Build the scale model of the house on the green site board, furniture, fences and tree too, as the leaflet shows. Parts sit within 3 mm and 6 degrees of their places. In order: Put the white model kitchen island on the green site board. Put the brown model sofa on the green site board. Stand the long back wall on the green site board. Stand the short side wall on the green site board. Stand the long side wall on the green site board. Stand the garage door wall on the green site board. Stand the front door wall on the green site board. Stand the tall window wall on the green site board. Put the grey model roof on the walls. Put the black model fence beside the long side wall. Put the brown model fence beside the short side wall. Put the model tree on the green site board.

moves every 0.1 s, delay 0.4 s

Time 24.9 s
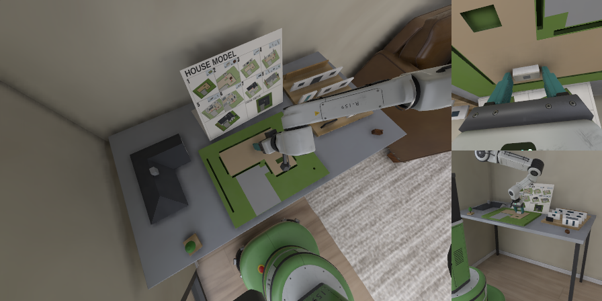C569 R539646312481590539410500456061e617544294 E471569

R508467501500506503500e522486483
R516461502499511506500e526477478
R524470503499517509500
R529484504498521511500
R532495505498523512500
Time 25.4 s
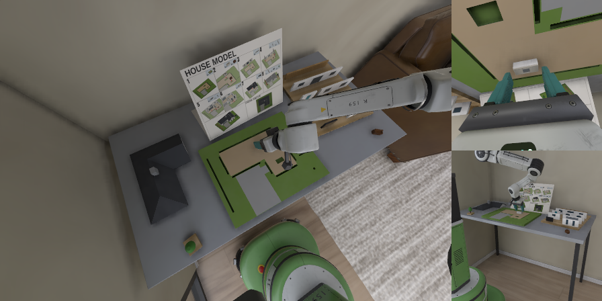C569 R540638312480590540409498459061e622542290 E471569

R533500505498523512500
R532502505498523511500
R532502505498523511500
R533502504499524512500
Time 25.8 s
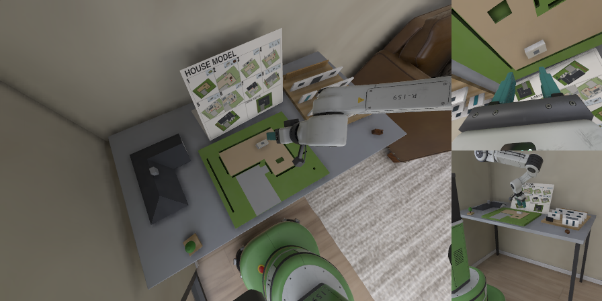C569 R552630314479588544402483487050e635537273 E471569

R533502504499524512500
R533502505498523512500
R532502505498523512500
R533502505498523511500e503510463
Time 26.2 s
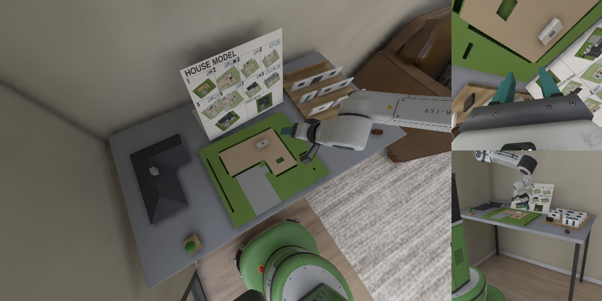C569 R566631315480585549408467521050e642540254 E471569

R533502504498523511500e502509465
R533502504499523512500
R533502504499523512500
R533502504498523512500
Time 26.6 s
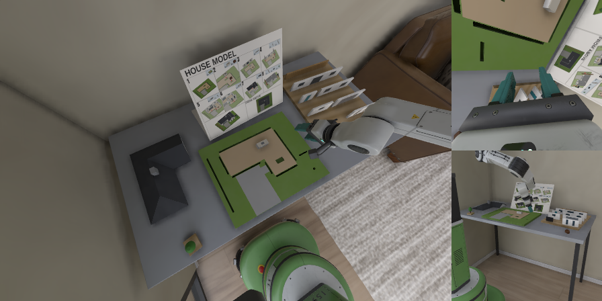C569 R580632317484583553428453551050e645543238 E471569

R533502504498523511500
R533502504498523511500
R533502504498523512500
R534502504498523512500
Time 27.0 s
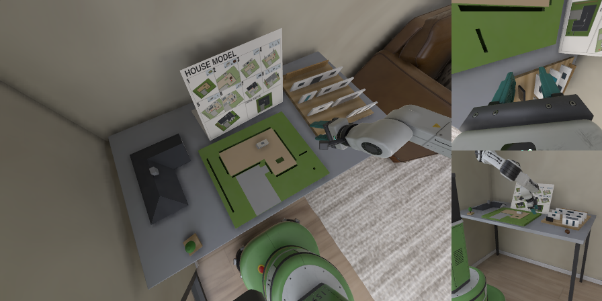C569 R594633319488582556459444572050e644546226 E471569

R534502504499523511500
R533502504499523511500
R533503503498523512500e494513488
R533503503498523512500
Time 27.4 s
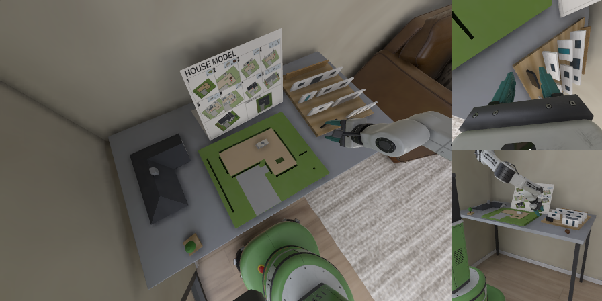C569 R609634320493582557496443582050e643549218 E471569

R533502503498523511500
R533502504498523511500
R533503504498524512500
R534503503498524512500
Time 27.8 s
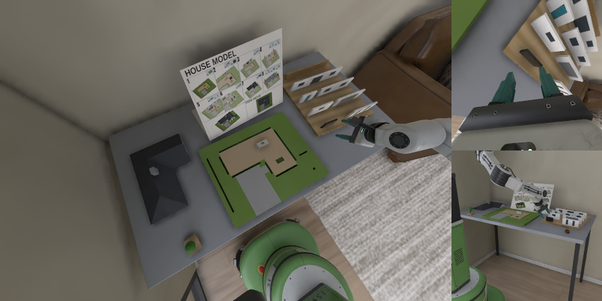C569 R623635321498582557534447578050e640554214 E471569

R533502503499523511500
R533502503499523511500
R533503503498523511500
R533503503498523511500
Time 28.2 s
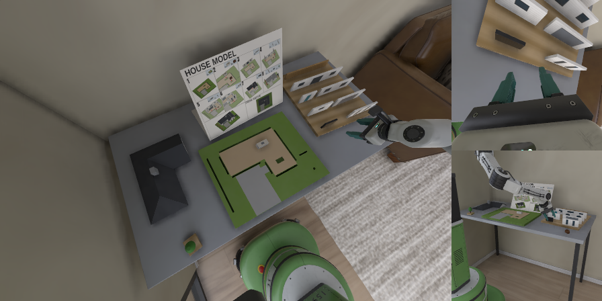C569 R638636323503584554567458561050e639558213 E471569

R532502503498523511500
R532502502498523512500
R533503503498523511500
R532503503498523511500
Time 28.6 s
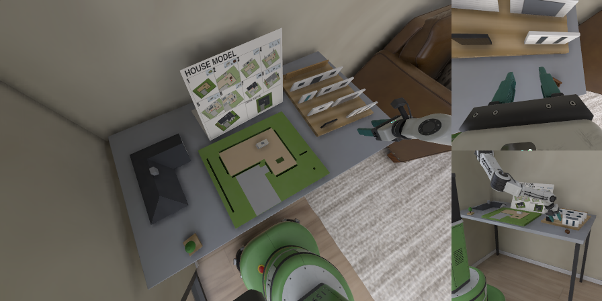C569 R652637324507586550590473534050e638560216 E471569

R530502503499522510500
R525502502499518509500
R518501502499513506500
R510501500499507503500
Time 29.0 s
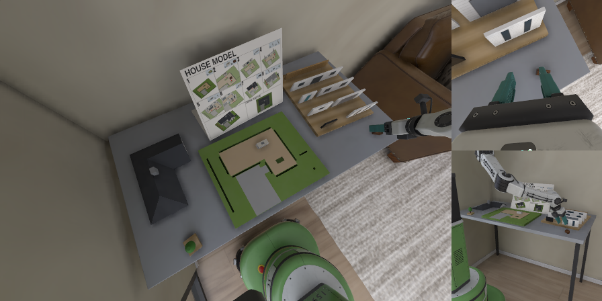C569 R666638325508589545600490502050e638562223 E471569

hold
hold
hold
hold
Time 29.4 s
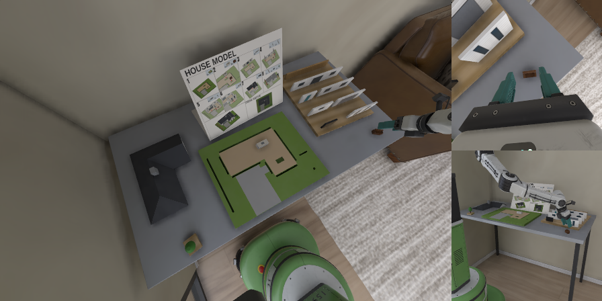C569 R674639325508590543598500482050e638562227 E471569

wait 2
R500507500
R501515501500501500500
R501520502
R501520504
R501516503
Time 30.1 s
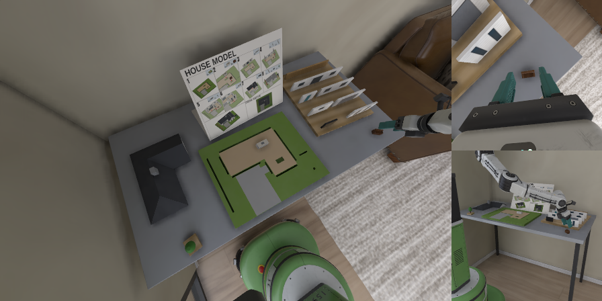C569 R674639325508590543598500482050e638562228 E471569

R501511502
hold
R499501501
hold
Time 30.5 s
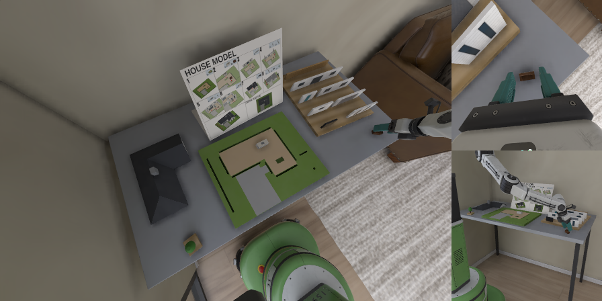C569 R674648326508590542598500481050e636566232 E471569

R500500500500500500460
R500500500500500500460
R500500500500500500460
hold
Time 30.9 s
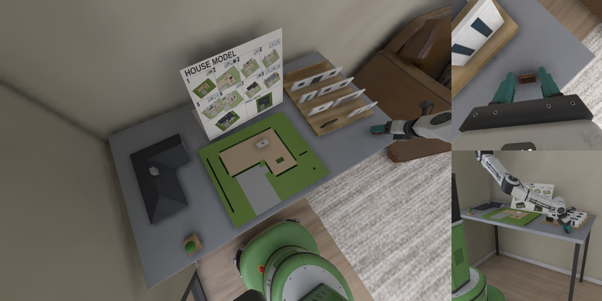C569 R675649326508590543598500481050e635567232 E471569

R500500499500500500460
R500500499500500500463
hold
hold
hold
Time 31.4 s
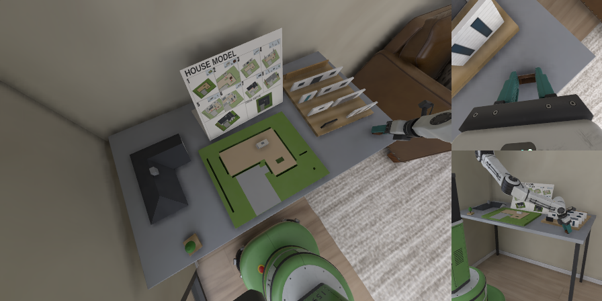C569 R675650326508590543598500481034e635567232 E471569

hold
R498485500e502496494
R494471499e506489487
R482467495500497500500e508485479
R468473490500494500500
R456484487500493500500
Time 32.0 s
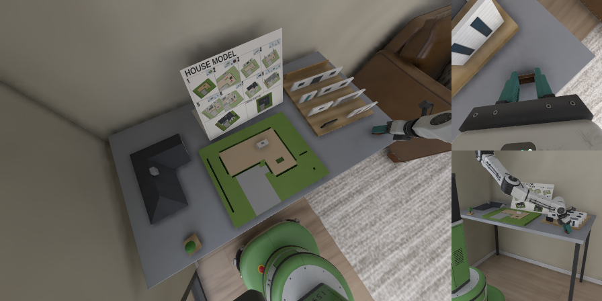C569 R674648326508590543598500481033e636567231 E471569

R450494486500492501500
R447500486500491501500
R448501485500491501500
R448502485500492501500
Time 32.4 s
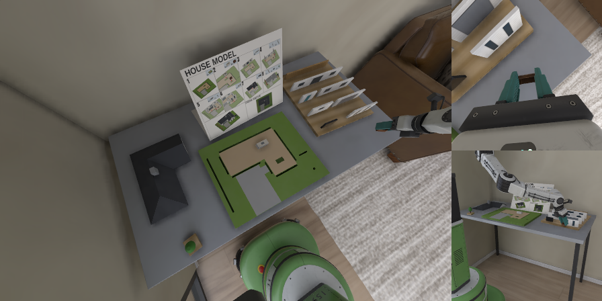C569 R662636323507590543599499487033e638562221 E471569

R448501485500492500500
R447501485500491500500e495504487
R448501485499491500500e494506489
R448501485499492501500
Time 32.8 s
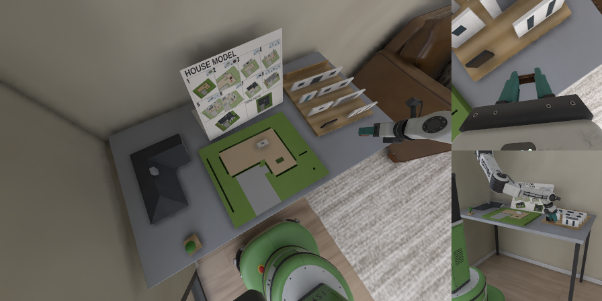C569 R640637317500590544600500499033e636562212 E471569

R448501485500492501500
R448502485500491500500
R448501485500491500500e494510497
R448501485499492500500e493512498
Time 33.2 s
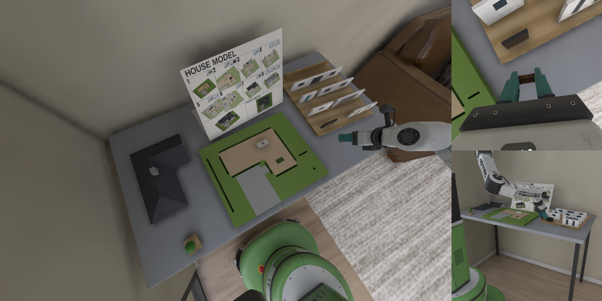C569 R617637311495590543599500512033e634564207 E471569

R449501485499492500500e493512501
R448501485500491501500e493512503
R448501485500491501500e492514504
R448501484500492500500e491516507
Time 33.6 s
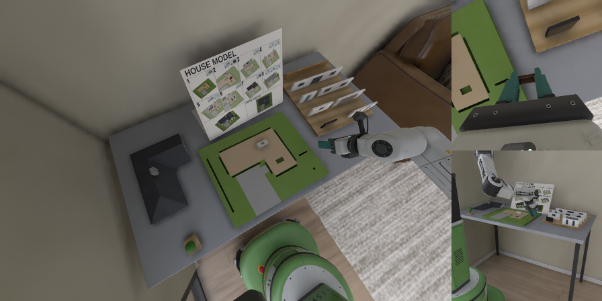C569 R595638305490590542597499524033e631568205 E471569

R449502485500492500500e490518509
R454506486500492500500e489518510
R462509488499494500500e489516509
R477511493499496500500e492511505
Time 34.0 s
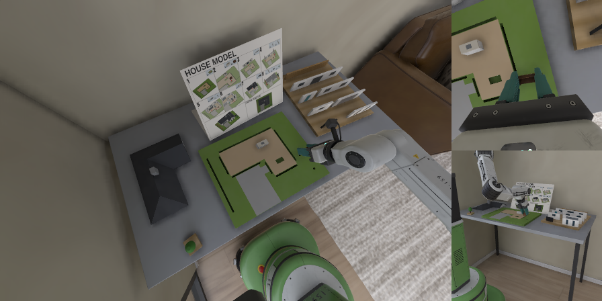C569 R572639299485590541593500536033e627574207 E471569

R492511498e496505502
R500507500e499501500
Re500500499
hold
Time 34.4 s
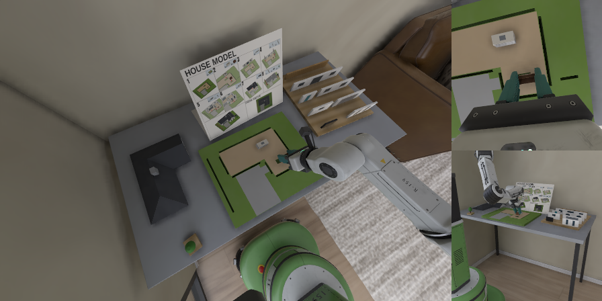C569 R556642294481590539590500544033e623581210 E471569

R500500500
hold
hold
hold
R499501500500501500500
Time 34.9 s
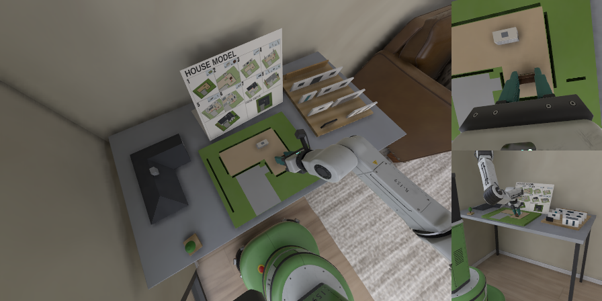C569 R556644294481590538589500545033e623582210 E471569

R499502500
R499503500
R500504500
R500505500
R500505500
R500504500
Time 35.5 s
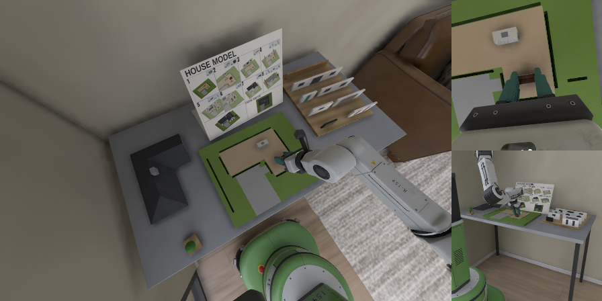C569 R556645294481590539590500544033e622582210 E471569

R500503500
hold
hold
R500501500500500500512
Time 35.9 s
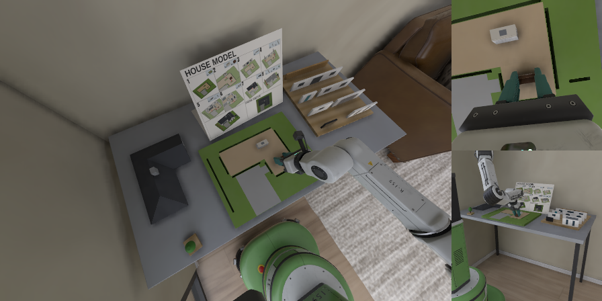C569 R556647294481590539590500544033e622583210 E471569

R500500500
hold
hold
hold
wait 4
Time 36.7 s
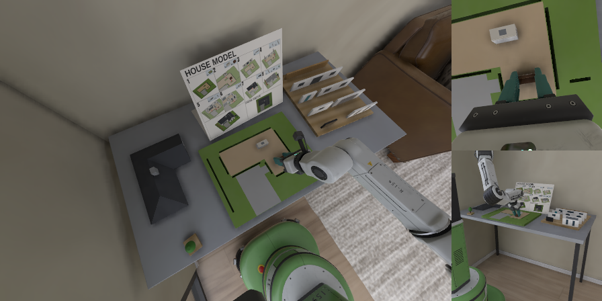C569 R556647294481590539590500544043e622582210 E471569

R500491500
R500481500
R501468502
R503459505500498499481e507495510
R509461516499493495500e510495527
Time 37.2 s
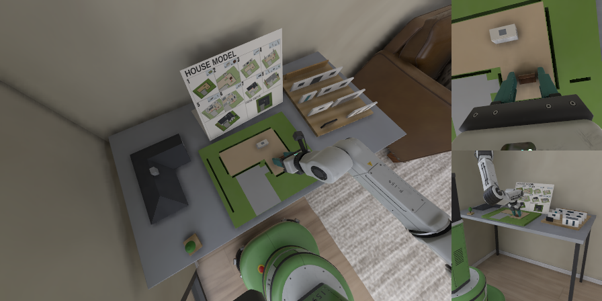C569 R556646294481590539590500544045e622582210 E471569

R515470528497489492500e513492544
R518484536496486491500e513488553
R520495539496484490500e511484553
R520500540497484489500e509482551
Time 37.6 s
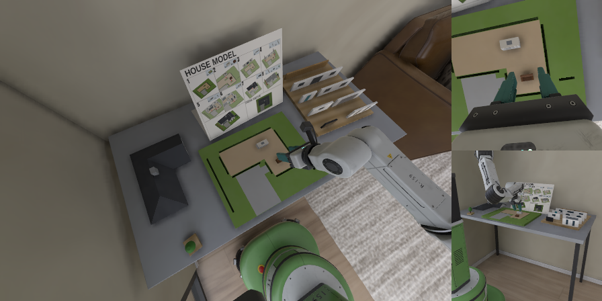C569 R558630297482591537588497548044e626579216 E471569

R521501540497484489500e507480548
R521501540497484489500
R522501541496485490500
R521501541496485490500
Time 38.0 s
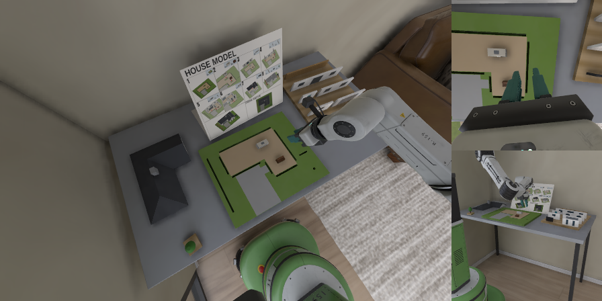C569 R566626313489595528574489567026e631573238 E471569

R521501540497484489500
R521501540497484489500e493480537
R522500540497484489500e490482536
R522500540496484490500e489482535
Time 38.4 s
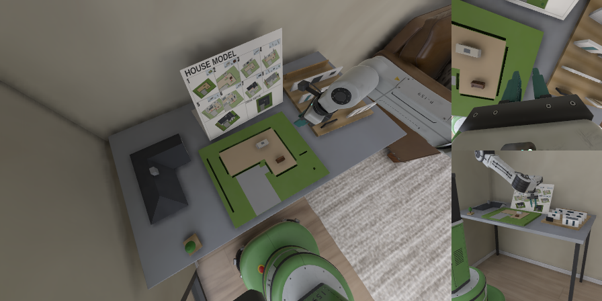C569 R576627331498598520554484583026e633563258 E471569

R522500540497484489500e487483534
R522500541497485489500
R522500541497484489500
R522500541496484489500
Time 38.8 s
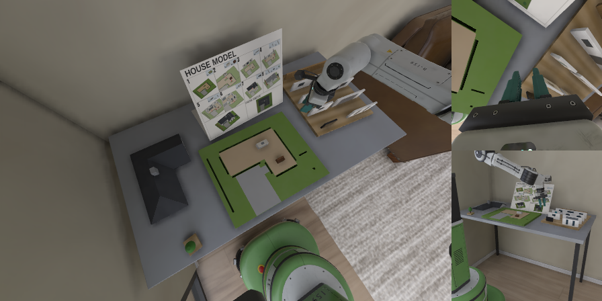C569 R585627348509598515530483594026e629555274 E471569

R521500540496484489500
R521500541497484490500
R522500541497484490500
R522500541497484489500
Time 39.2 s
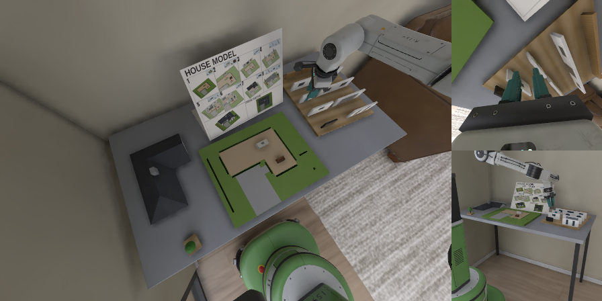C569 R595627366521597513504486599026e621548288 E471569

R521501541497484489500
R519504537497486490500
R516508530498489492500
R510512516499493495500
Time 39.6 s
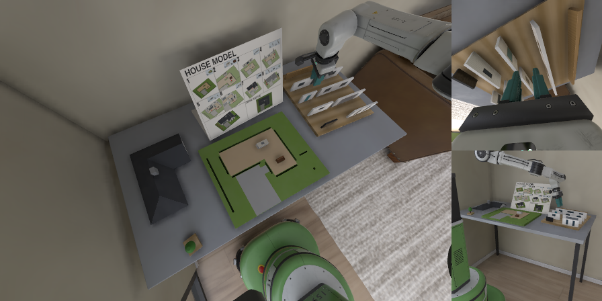C569 R604627383532594513479493598026e609545301 E471569

R504513504
R501508500
hold
hold
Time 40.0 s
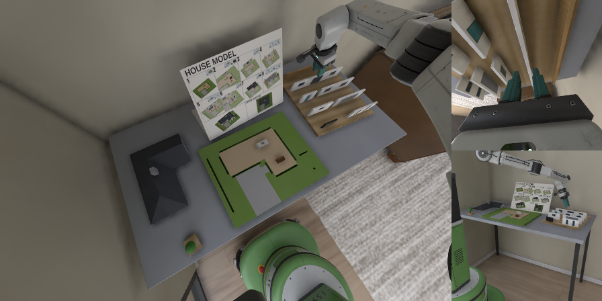C569 R611630396540590516463500593026e594546310 E471569

hold
hold
hold
hold
R500486500
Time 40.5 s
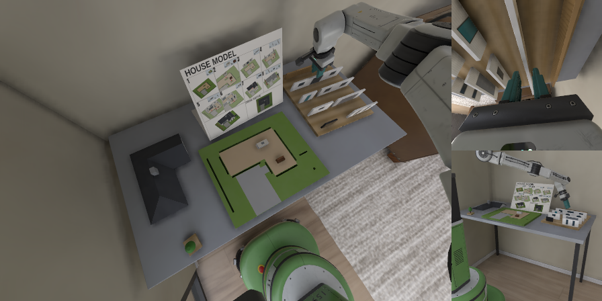C569 R611632396540590516463500593026e593548310 E471569

R500471500
R501463500
R500467499
R499480500
R500493500
hold
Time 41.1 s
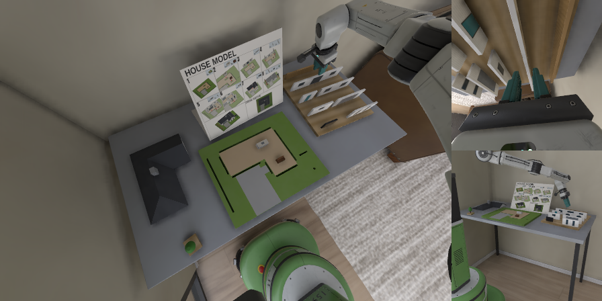C569 R611624396540590516463500593026e598542309 E471569

hold
hold
R500505500e501507499
R500513500e501516499
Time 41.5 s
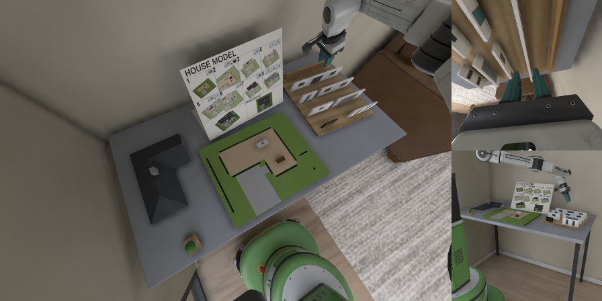C569 R611617396540590516463500593026e600539309 E471569

R500521499e501522499
R500523499e500524500
R500523500e499524500
R500520500e500521500
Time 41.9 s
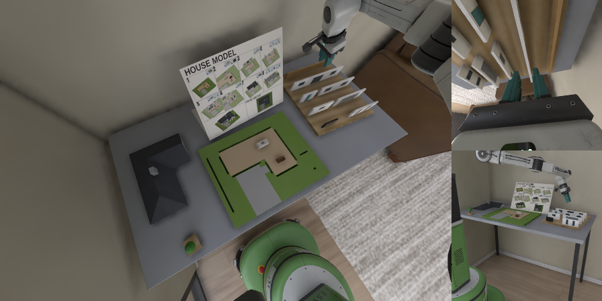C569 R611617396540590516463500593026e600539308 E471569

R500512500e501513499
hold
hold
hold
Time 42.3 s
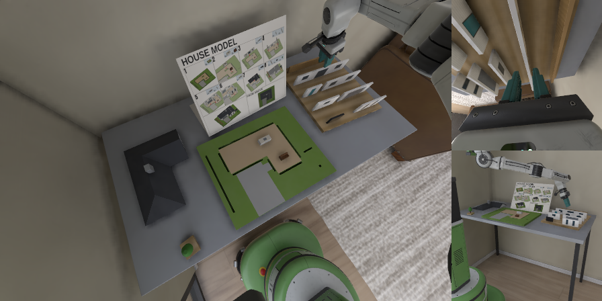C569 R611618396540590516463500593026e600540308 E471569

hold
hold
R495502498503500494500
R492504497505500490500
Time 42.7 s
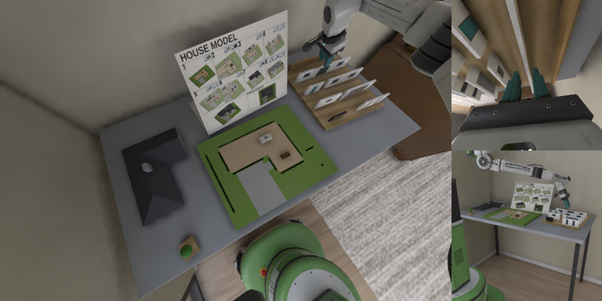C569 R611617396540590516463500593026e600540308 E471569

R493502498503500492500
R498500499501500497500
hold
hold
hold
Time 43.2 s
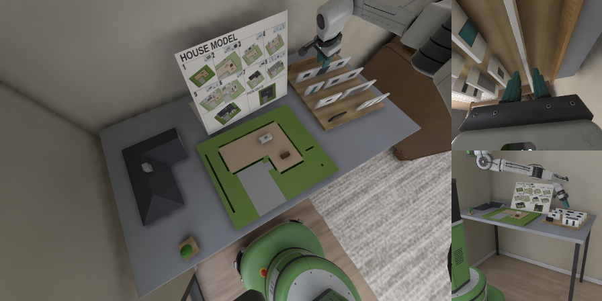C569 R609619395548585520463500593026e600539308 E471569

hold
hold
R507507503
R514515506
R516518507
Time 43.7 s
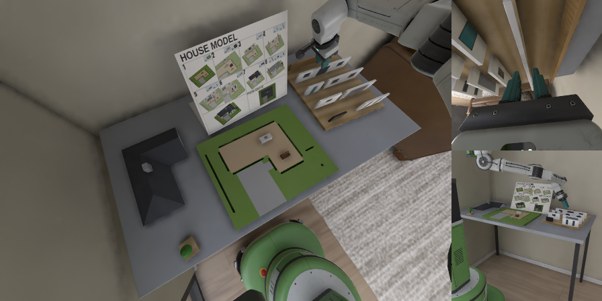C569 R609618395549585520463500593026e600539308 E471569

R516517507
R516517507
R515516507
R510511505
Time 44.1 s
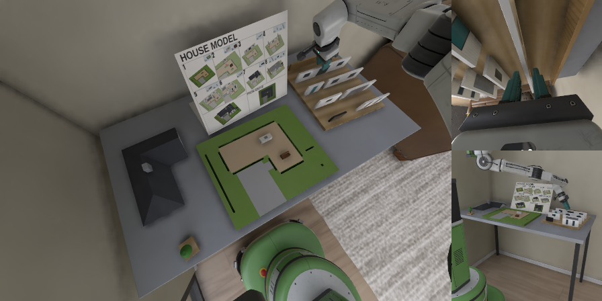C569 R614624397549585520463500593026e597543309 E471569

R507507503
hold
hold
R500500500
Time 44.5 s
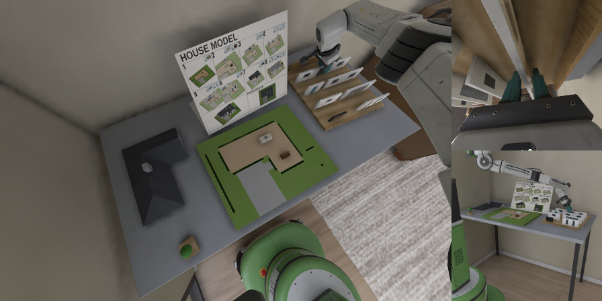C569 R620630399549585520463500593026e589548312 E471569

R500500500500500500474
hold
hold
hold
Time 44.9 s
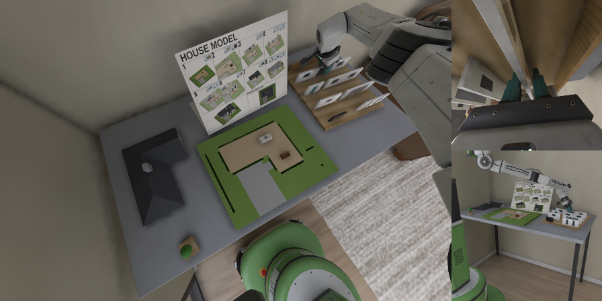C569 R620631400549585520463500593026e587548312 E471569

hold
hold
hold
hold
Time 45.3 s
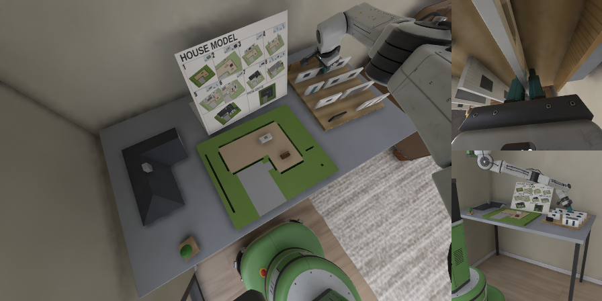C569 R620631400549585520463500593012e587548312 E471569

R500492499
R500482499
R501468500
R499458499
R493455493
R485459486
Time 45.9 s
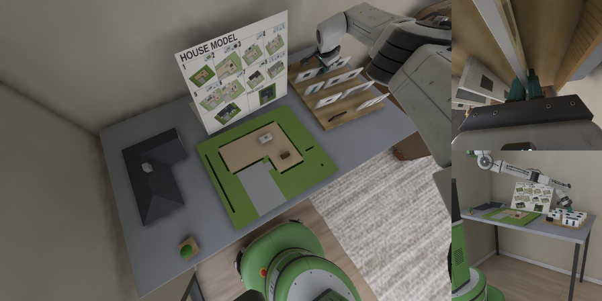C569 R620629400549585520463500593012e591546311 E471569

R473474477
R464490468499499500500
R460500464
R460504463e512501491
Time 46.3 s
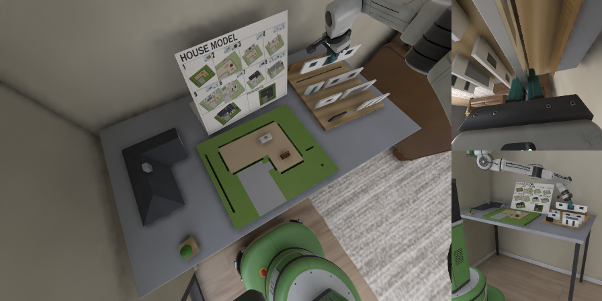C569 R618612398549585520462499593012e603535308 E471569

R458505464500499500500e508502494
R458505464e504500497
R458505463e501502499
R458505464499500501500
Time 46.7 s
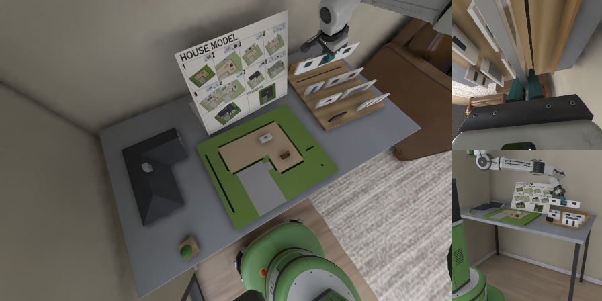C569 R603608385549585521461500592012e611531303 E471569

R458506464499499501500
R458505464
R458505463500499500500
R459505463e485511508
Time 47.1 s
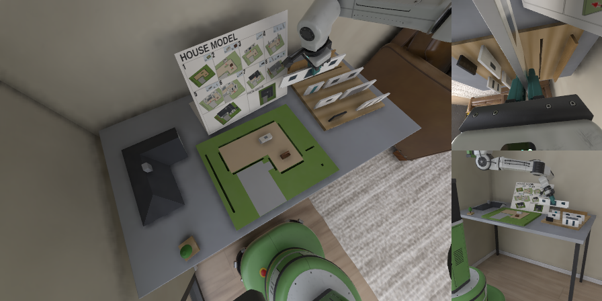C569 R585610370549584522460500592012e611532302 E471569

R459505464499499500500e484514508
R459505465e479511511
R459505464500499500500e472500516
R460504464500499500500e466491519
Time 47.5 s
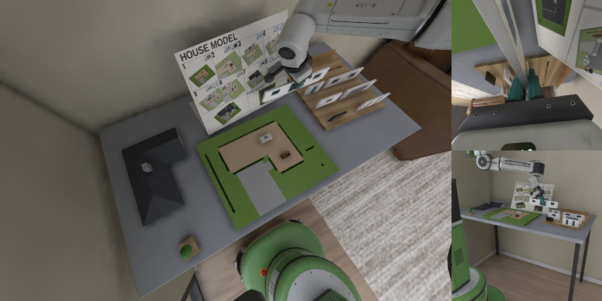C569 R567612354548585522459500591012e607534305 E471569

R460504464e462491519
R459505464499499500500e457491519
R459505464e456497516
R462507466e455498513
